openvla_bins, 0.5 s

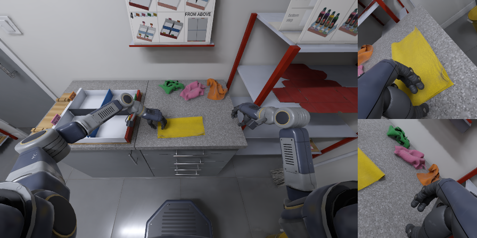R 282 5 634, -5 48 88, -34 -83 44, 30, tips 15 24 124, 24 69 126, 6 69 125, -10 40 66, -21 39 59. L -115 45 746, 10 61 79, -99 12 3, 25, tips 15 -27 125, 23 -67 126, 6 -67 126, -10 -41 66, -22 -39 59. Base. Head 0 52. Camera 634, 0 -61 -79

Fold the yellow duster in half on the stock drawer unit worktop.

128 128 128 128 128 128 79 128 128 128 128 128 128 128 128 128 128 128 128 128 128 128 130 128 130 128 128 128 0 130 105 121 126 140 125 127 139 124 128 128 126 128 128 125 128 128 128 128 128
